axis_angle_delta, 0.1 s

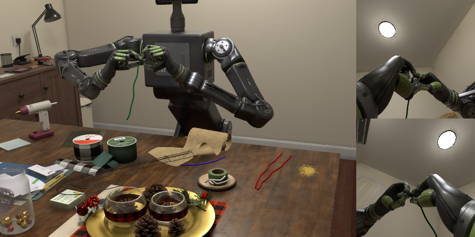R 426 11 331, -22 98 0, 7 1 100, 0, tips 15 37 126, 24 52 126, 8 51 127, -10 41 60, -21 40 54. L 406 8 336, 62 -79 0, 0 -1 -100, 0, tips 17 -36 106, 20 -50 107, 7 -44 66, -10 -42 58, -22 -41 53. Camera 1802 731 580, -88 -37 -29, -38 93 -3

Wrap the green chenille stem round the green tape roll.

right position: 0.0 0.0 0.0; rotation: 0.24 -0.89 -0.40 0.1; gripper: 0.0; thumb: 0.1 1.2 -0.3; index: -0.1 -0.3 -0.1; middle: -0.1 -0.6 -0.3; ring: 0.0 0.0 0.0; little: 0.0 0.0 0.0
left position: 0.0 0.0 0.0; gripper: 1.2; thumb: 0.0 0.9 0.1; index: -0.3 -1.7 0.1; middle: 0.0 0.1 0.8; ring: 0.0 0.2 0.7; little: 0.0 0.1 0.4
